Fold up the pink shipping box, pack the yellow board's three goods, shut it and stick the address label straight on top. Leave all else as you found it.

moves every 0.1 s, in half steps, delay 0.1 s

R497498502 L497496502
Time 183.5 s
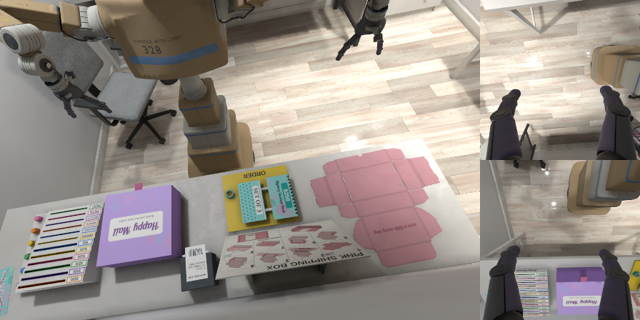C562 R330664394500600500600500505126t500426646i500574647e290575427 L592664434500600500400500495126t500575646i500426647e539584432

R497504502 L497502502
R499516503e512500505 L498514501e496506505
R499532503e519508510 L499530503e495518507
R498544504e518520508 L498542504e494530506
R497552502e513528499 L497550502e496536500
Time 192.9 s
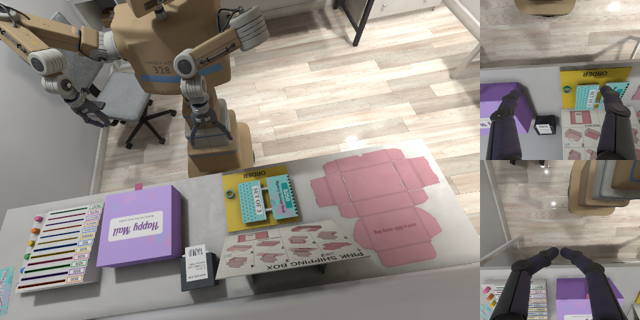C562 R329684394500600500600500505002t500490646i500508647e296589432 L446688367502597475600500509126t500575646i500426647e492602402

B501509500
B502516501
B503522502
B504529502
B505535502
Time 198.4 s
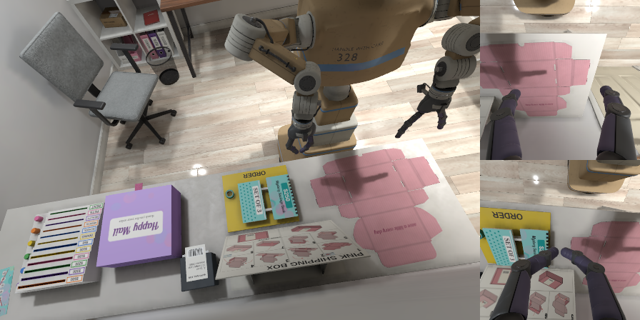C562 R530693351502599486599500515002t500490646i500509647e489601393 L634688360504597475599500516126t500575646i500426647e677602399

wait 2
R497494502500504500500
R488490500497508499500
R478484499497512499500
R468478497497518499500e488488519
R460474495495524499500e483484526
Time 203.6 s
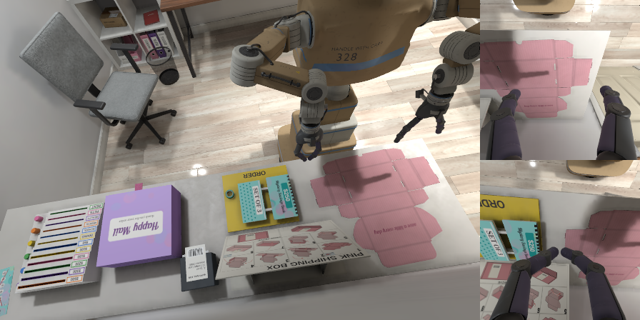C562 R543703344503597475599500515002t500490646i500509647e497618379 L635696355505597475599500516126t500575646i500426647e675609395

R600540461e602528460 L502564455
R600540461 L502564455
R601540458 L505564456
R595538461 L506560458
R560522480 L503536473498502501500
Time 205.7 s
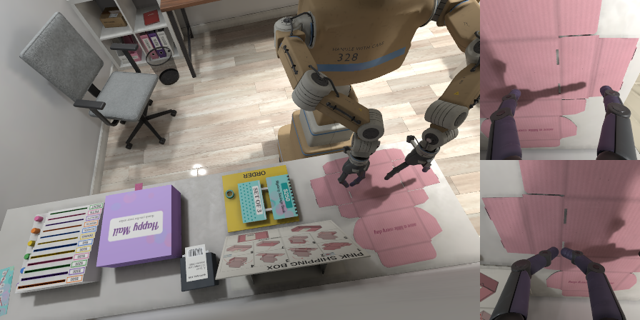C562 R580728325504597475599500516002t500490646i500509647e538638371 L633730333502600490599500516126t500575646i500426647e651641388

R511532498 L490528494e451550512
R501518513 L497516511e497512499
R496508530 L499508531e531490494
R494500545 L497502548500500500500
R490498559500502500500e472490495 L495502560500502500500
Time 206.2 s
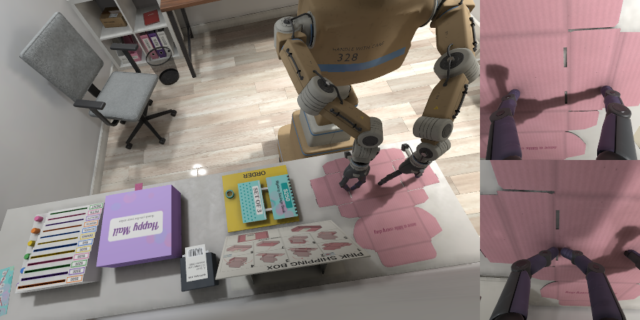C562 R581734328504597474599500516002t500490646i500508646e537641371 L631736335501600493599500516126t500576646i500425646e652643388

R489498566500504500500e479488496 L495500563i500502501
R489498566i500502500e482498497 L493500564501504502500t500498501
R491498565500502500500e480502498 L493500564i500503501
R491498565500504500500t500501500i500502501e490502499 L492500562
R491498561i500501501 L493500557500502500500t500497501i500503501
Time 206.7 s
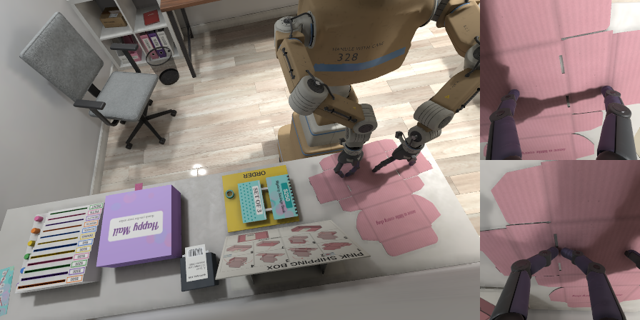C562 R579734344504596473599500513003t500490646i500509646e531639370 L629736350501600493599500513126t500576645i500425646e664638387

R493498552503502501500 L495500551500504500500
R495500535 L498500536t500496501
R498500517 Li500503502
L500500507
Lt500497502i500504502
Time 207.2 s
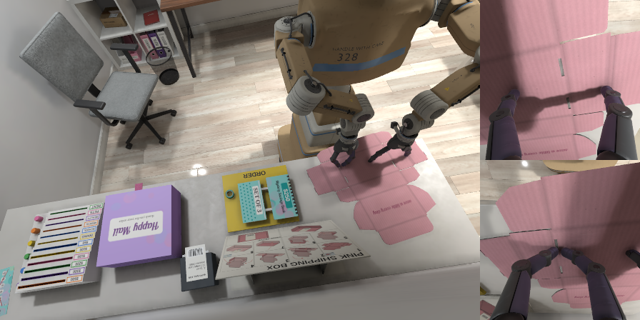C562 R578734353503597474599500512003t500489646i500509647e530639370 L628735358501600493599500511126t500575645i500425646e667638387

Rt500502499 Lt500497502
R501500502500496500500 L499500503500496500500
R501500502500490500500 L499502503500490500500i500504501
R499502503500486500500 L499502503500486500500
R499502503500486500500 L501504502500484500500
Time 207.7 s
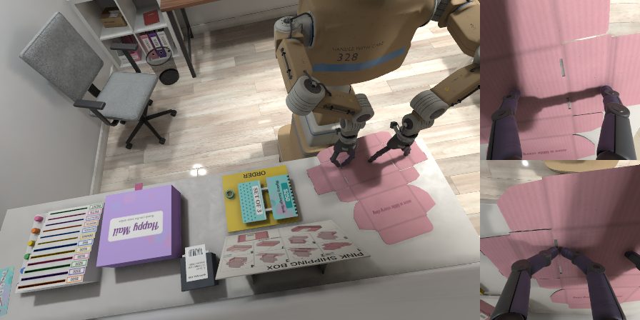C562 R578734353504597474599500516003t500489646i500509646e529639370 L628735359501600493599500515126t500575646i500426647e667638387

R500502500500486500500 L501504502500484500500
R500504500500486500500 L502506503500484500500t500496501
R497504515500494500500t500503499i500502501 L500506507500492500500
R496504537501508502500 L499506514500506500500
R495504556501518502500 L498504520500516500500
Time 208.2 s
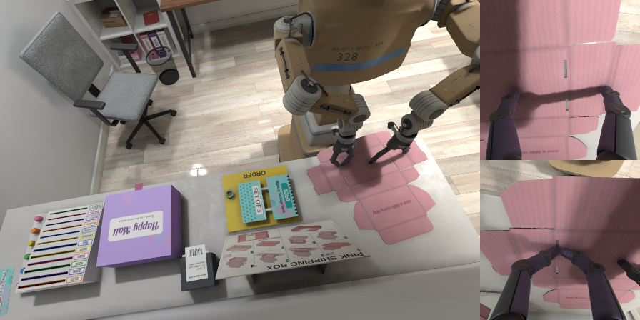C562 R577735355507596474597500524002t500490646i500508646e528639370 L628736359502600493597500523126t500575646i500425646e667639387

R496504565500522500500 L497504523500520500500i500505502
R497502550502516499500e517504502 L497504518500516500500
Ri500503502
Li500505502
Ri500504502
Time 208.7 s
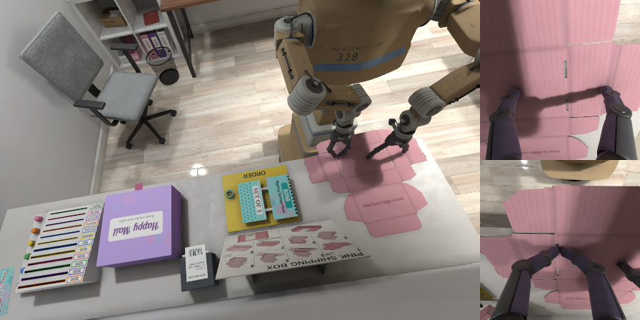C562 R576735365503596474599500512002t500490646i500508646e531640370 L627736362501600493599500511126t500575646i500425646e668638387

Lt500495502i500506502
R499488503503504501500 L496492509i500506503
R496466498506508499500 L490474515
R488456479518520492500t500501500i500501501 L473468534498498501500
R477466460534538483500t500499500i500498499 L454478556498496501500t500502499i500498499
R468476444544552477500t500498501 L439488570497496499500t500504499i500496498
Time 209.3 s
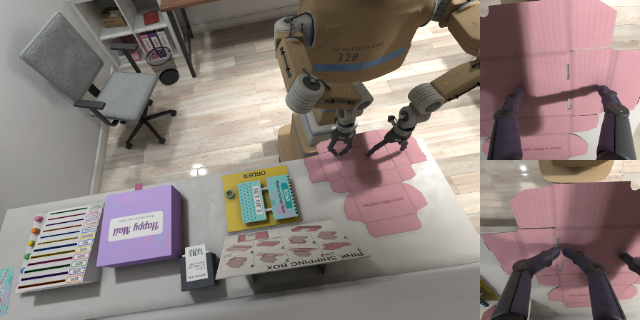C562 R575729362505598483600495501003t500492646i500512648e522636370 L623732367500600493599500512124t500571647i500431649e666636387

R463482440548556475500 L434494575497496499500i500496498
R463484440550556474500 L445500569
R463486440550558474500 L459510561500498500500
R464486442548556475500 L477520541500498500500
R464488445550556474500 L491526524
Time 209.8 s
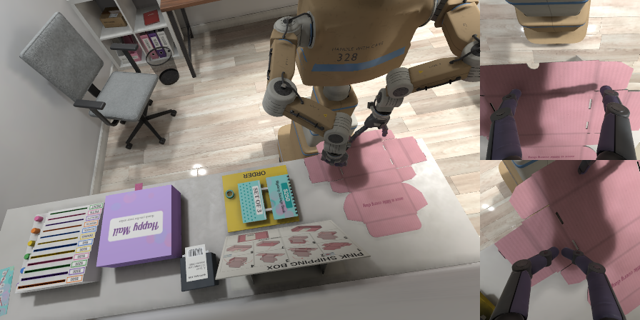C562 R566725347528594519583486447003t500490646i500510647e511641371 L609733384501600491599500515126t500575646i500426647e655640387

R467490447548556475500e558524492 L500526512
R471490441544562472500e571540496 L501524506
R484490440530560469500e542556501 L502518503
R499500445516560463500e503568510
R510512448504564459500e489570513
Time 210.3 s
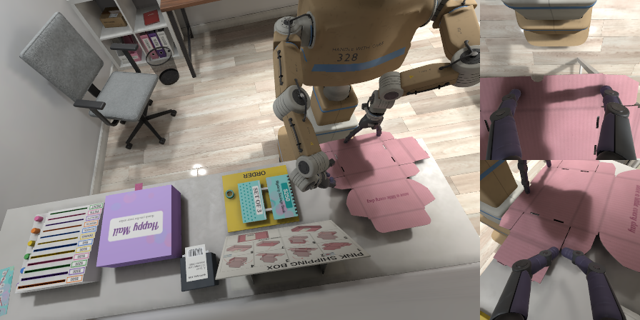C562 R560723332564572526542496409003t500490646i500510647e520652371 L609739386501600491599500515126t500575646i500426646e654644387

R516518447498566457500e496568516 Lt500499499
R516520456497560463500e502554515
R514516464498550469500e507540512
R514512471498544473500e502530511
R516512472498538476500e487526510 Lt500500501
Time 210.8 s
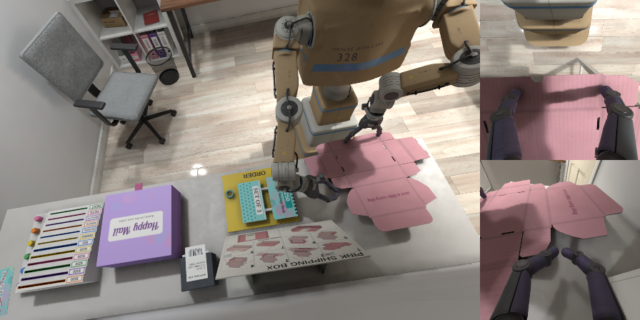C562 R564727318588546485489490401003t500490646i500510647e521665375 L609739386501600491599501515126t500574645i500426646e654644387

R528514472498532480500e486530512
R540516470498526485500e495534515
R551516473499516491500e493544520
R556516477 Li500501501
R561516479
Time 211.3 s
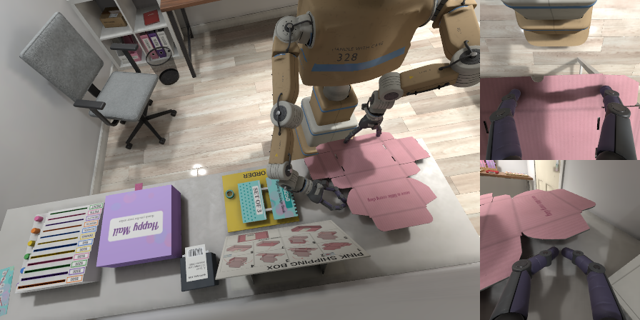C562 R572732309588534465466492406003t500490646i500510647e519674379 L609739386501600491599500515126t500574646i500426646e654644387

R562514483 L501494502t500501500
R542502492 L503470498e502474499
L505446488497500499500
R506494506 L508444458487500498500
L517458428475500496500t500499500
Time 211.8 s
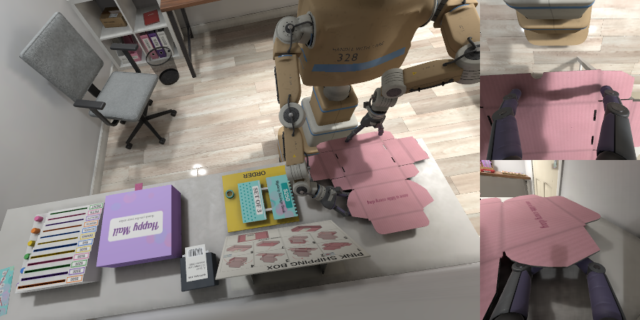C562 R582735305588533465466492406003t500490646i500510647e525676380 L609732384501599489599501515126t500575646i500426647e655637387

L523474404465500495500
L526488397461500492500
L519520429469498495500i500499500
R501490506496498500500t500500499 L510546465477500497500e481534504
R499478510470488501500e471510505 L504550491487500498500
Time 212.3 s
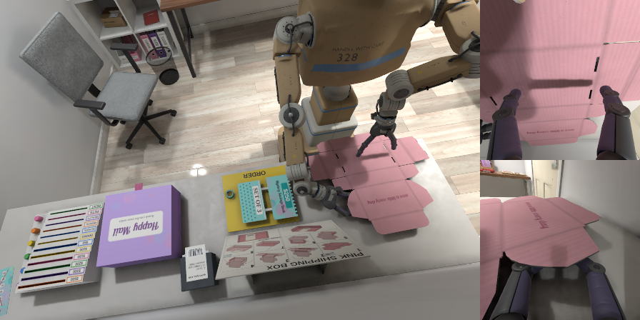C562 R582736305588533465466492406003t500490646i500510647e525676380 L614731361506593463599500516126t500574646i500426647e653637387

R499462514445478501500 L502534499
R497454518433474499500t500499500 L500520504499500498500i500501500
R499448522431472496500
R496442530432470490500 Li500502499
R496434537434470485500e541506504
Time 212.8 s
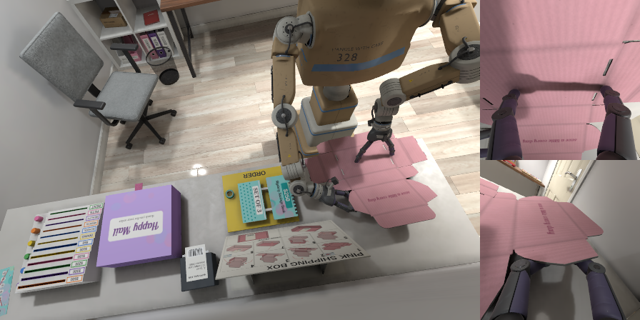C562 R582726308594516471484445418003t500490646i500510647e519679381 L614735360506591459599500515126t500575646i500425646e652640388

R494434550433470483500e528508505
R495438563433470483500e491508505 Li500503501
R491444572431472484500t500501501e439508510
R489452578430474490500e419504512 Li500504502
R488460580430476494500e424496512 Lt500498501
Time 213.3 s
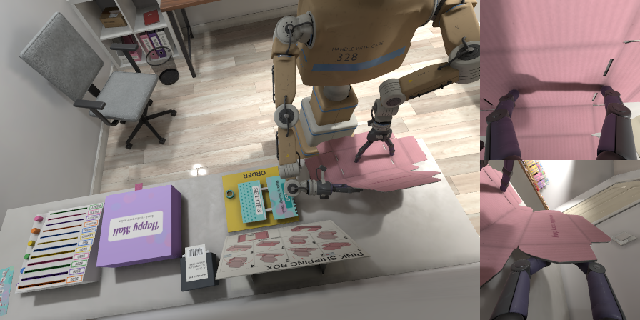C562 R579711322600492496491408463003t500490646i500510647e512680384 L614735360507591459599499515126t500575646i500425645e652640388

R489470582429478497500e435486507 Li500504503
R490482584427478498500e440478504
R489492585427480501500e445468501
R489504582426480503500t500500499e456458495 Lt500498501i500505503
R490508575430482506500e466448489 Li500505502
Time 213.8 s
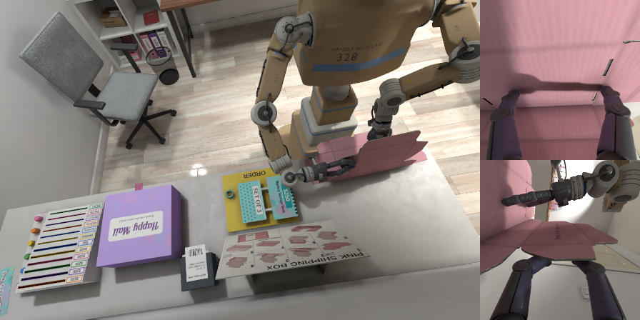C562 R576707343598497518493404526003t500490647i500509647e495672385 L614735360506591459599500515126t500575646i500425646e652640388

R496508549456488504500 Lt500497501
R499500514491496501500 Li500505502
R507490473531506498500
R514484439563514496500 Li500506502
R514488420579518496500
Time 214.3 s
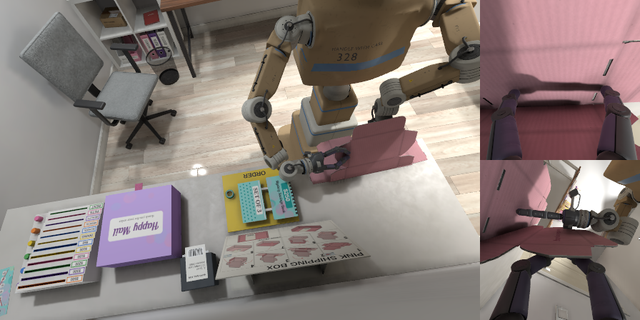C562 R576707347598501521493407537003t500490646i500510647e495673385 L614735360506591459599500515126t500575646i500425647e652640388

R516498415583520496500
R516510415582522499500
R513520419582526502500 Lt500496501i500507502
R498530425576532505500
R475536432568538507500
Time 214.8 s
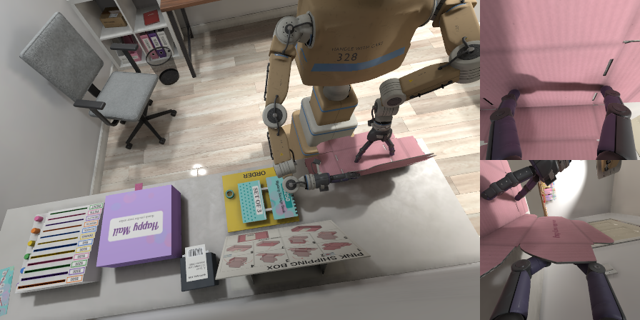C562 R579709324600491499491406468003t500490646i500509647e512680383 L614735360506591459599500515126t500575645i500425646e652640388

R436522456540538505500 Li500508503
R408502493511532503500
R422496540511520503500 Lt500495502
R454498577527510503500 Li500509503
R473500605541504504500e390470570
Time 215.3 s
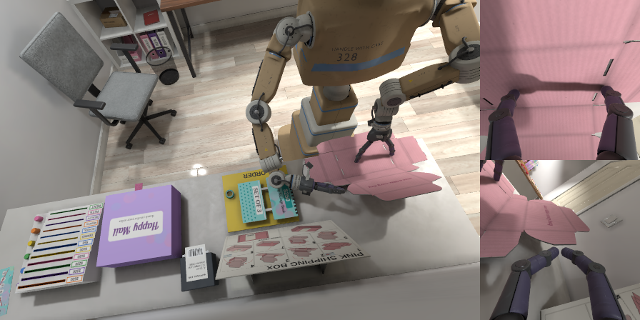C562 R561714323596499470482420443003t500490646i500509647e485680396 L614735360506591459599500515126t500576645i500425646e652640388

R480502627553502504500 Lt500494503i500509504
R482504637560502505500
R485506638560500505500
R499510634557504502500 L504510502509498499500
R524518627550514499500 L504510502522498501500i500510503
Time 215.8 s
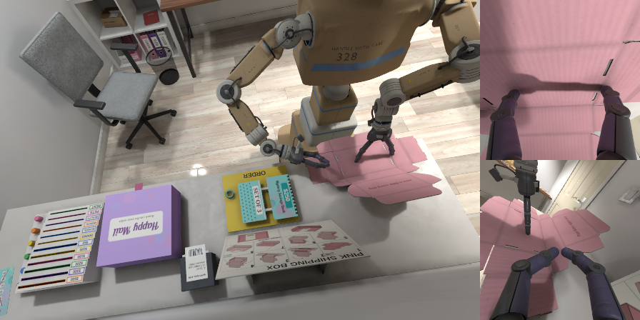C562 R556716354594517471482453414003t500490646i500509647e463668416 L614735360507591459599500515126t500575646i500425646e653640388

R550524623547524498500e484502541 L504510502530498504500
R569528620542532497500e500530532 L504510502533500506500i500511504
R576530616538536499500 L504510502533500506500
R578530616538538499500 L502510503533498506500t500494502i500511504
R560522588530530499500 L501508506525498504500i500512504
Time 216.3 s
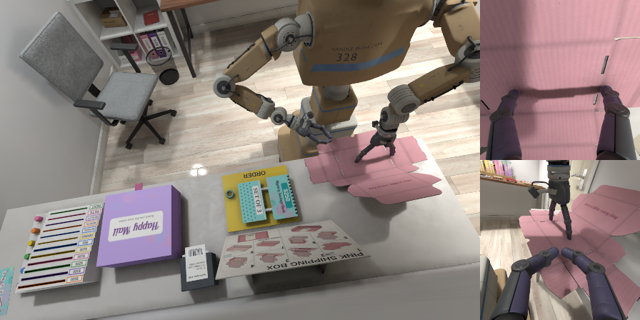C562 R571724385585530456457490410003t500490646i500510647e465679427 L614735359503599484599500515126t500575646i500425646e655640387

R531512547516516500500
R508502514
R501498502 L502508508503500501500
hold
hold
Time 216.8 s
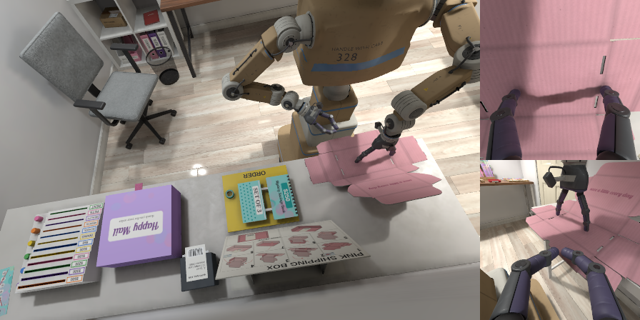C562 R576727393580534451448500415003t500490646i500509647e468685431 L614735359501600493599500515126t500574646i500426647e655640387

hold
Lt500495501
R505498501
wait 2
Lt500495502
hold
R504504502
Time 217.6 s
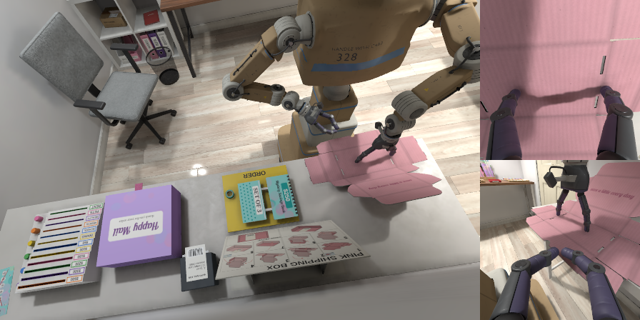C562 R577727393580534451448500415003t500490646i500509647e468685431 L614735359501600493599500515126t500574646i500426647e655640387

R517534506500498500500
R534566511
R542578508500498500500
R542572501
R541548483501498502500
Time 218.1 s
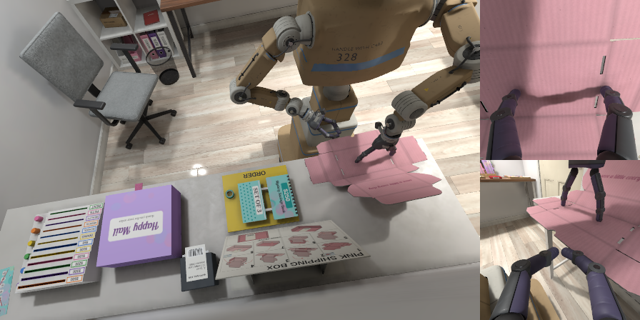C562 R585742394581534452449500414002t500490646i500509647e478695432 L614735359501600493599500515126t500574646i500426647e655640387

R542528464
R542516453
R540508457e537514465 Lt500496503
R526488481
R508466507 Lt500496502
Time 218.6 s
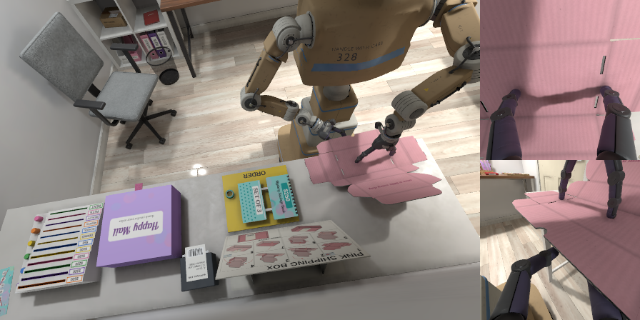C562 R594746385581534453450500414002t500490646i500509647e487700425 L614735359501600493599500515126t500574647i500427647e655640387

R500450516
R502444511 L502510508
R504444500
R503448489498500501500
R504456484i500501500 Lt500495501
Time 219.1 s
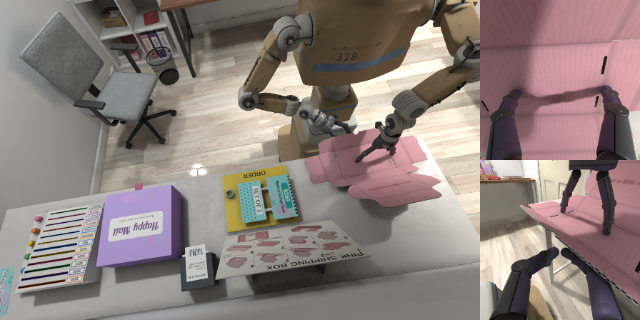C562 R594734386581534453450501414001t500490646i500508646e483698425 L614735359501600493599500516126t500575646i500427647e655640387

R507464480
R507472475 Lt500496501i500509503
R506476474i500504501
R506482471i500505502
R507486468i500506502
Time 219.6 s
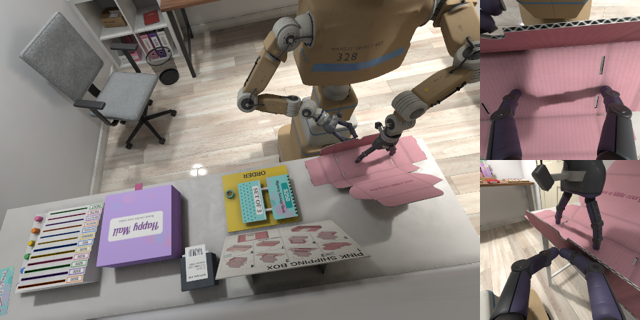C562 R595728380581534453450500414000t500490646i500506645e483696420 L614735359501600493599500516126t500574646i500427647e655640387

R507490468e504488467 Li500508503
R506494471i500507502
R504496479
R500500493i500508503 Li500507503
R498502513i500508503
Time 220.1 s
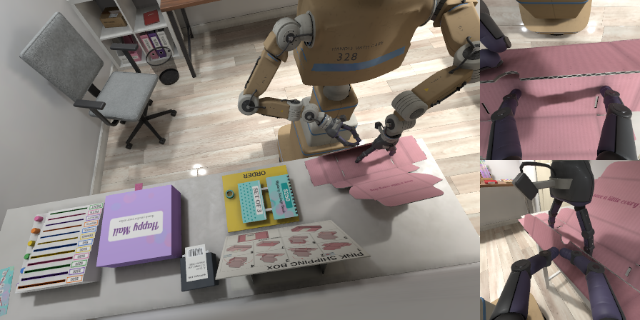C562 R596726375581534453450500414000t500490646i500507646e484694416 L614735359501600493599500516126t500574646i500427647e655640387

R495506531i500508503
R493514541
R491516540 L502510508
R475506537 L505510497502504499500i500506502
R457494534i500502500 L509510483
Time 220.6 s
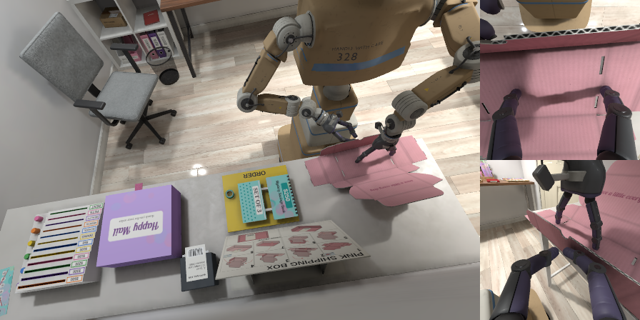C562 R593729383581534453450500414006t500490646i500513648e481695423 L614735359501600493599500515126t500574646i500427647e655640387

R451488531 L513508470500504500500t500496502
R445488525500498500500i500497499 L514508460500506500500
R424486500502490503500i500496498 L515508454500506500500t500495502i500506502
R402484473504482507500i500496499 L515510454499506498500
R396486451503476510500 L515510457497506499500
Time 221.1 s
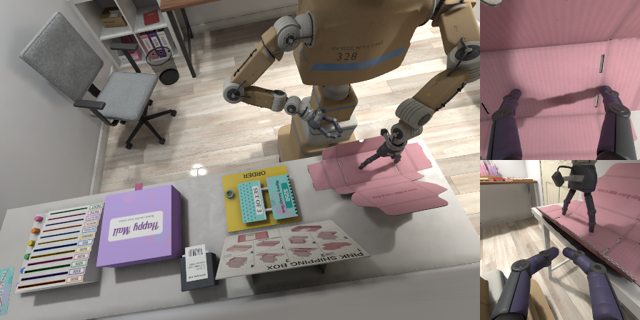C562 R574725386583537458455500411004t500490646i500511647e465678424 L617735349501600494599500511126t500574646i500426647e650641388

R401492439503472510500 L514510460498504501500i500506502
R413498421503468510500 L512510472
R429504405503468510500 L506510490498502501500t500496502
R441506393503466510500
R456508391502466508500e544504415
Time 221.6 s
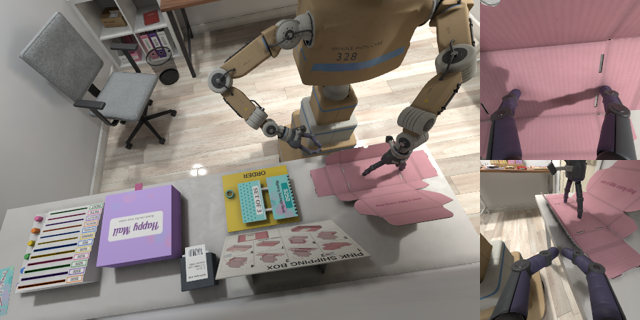C562 R552726365588545483482499402003t500490646i500510647e461664415 L618735343501600493600500508126t500574647i500426647e646643389

R488514394501468506500
R520520399500470504500 Lt500496501
R541524410501474502500 Lt500497501
R545524417501476502500e640496387
R535516441498482504500
